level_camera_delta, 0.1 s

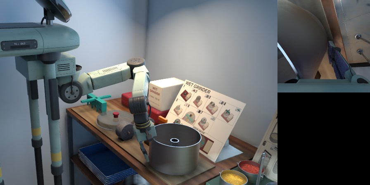R 78 665 1109, 25 97 7, -93 26 -25, 25. Base. Camera 1479, 1 33 95, 100 -4 0

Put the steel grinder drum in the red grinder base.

R501502501499500501475 B500500500
